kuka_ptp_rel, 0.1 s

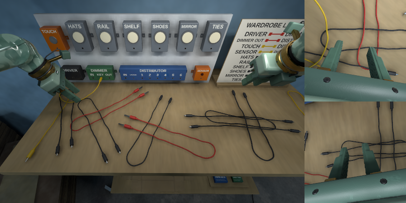R joints 127 68 -109 121 104 -86 80, 509 -312 207, 51 1 -86, 0 -100 -1, 26. L joints 97 59 -90 91 125 -83 -13, 554 298 109, 18 -34 -92, -91 -41 -3, 46. Torso joints 310. Base. Head 0 45. Camera 158 0 468, 71 0 -71, 0 -100 0

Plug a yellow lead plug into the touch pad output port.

L: PTP_REL {A1 0.15, A2 0.94, A3 0.10, A4 1.21, A5 1.35, A6 -4.15, A7 -4.65}
